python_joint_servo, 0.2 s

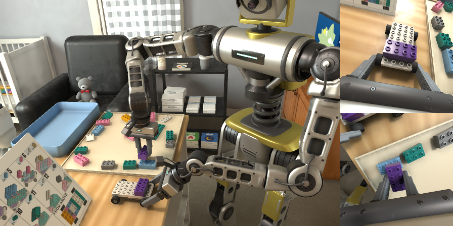R joints 74 63 -104 117 -110 69 25, 350 -259 67, 0 0 -100, 56 -83 0, 30. L joints 22 9 -60 89 13 -44 14, 437 -107 22, 51 -57 -65, -75 -66 0, 89. Torso joints 479. Base. Camera 787 502 686, -53 -71 -47, -78 62 -6
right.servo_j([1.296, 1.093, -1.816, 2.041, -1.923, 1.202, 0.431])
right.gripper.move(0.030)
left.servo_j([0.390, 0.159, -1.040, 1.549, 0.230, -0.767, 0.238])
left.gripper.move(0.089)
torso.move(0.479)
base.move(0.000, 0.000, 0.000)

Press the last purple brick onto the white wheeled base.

right.servo_j([1.307, 0.930, -1.775, 1.865, -1.855, 1.227, 0.367])
right.gripper.move(0.000)
left.servo_j([0.390, 0.159, -1.040, 1.550, 0.229, -0.766, 0.238])
left.gripper.move(0.070)
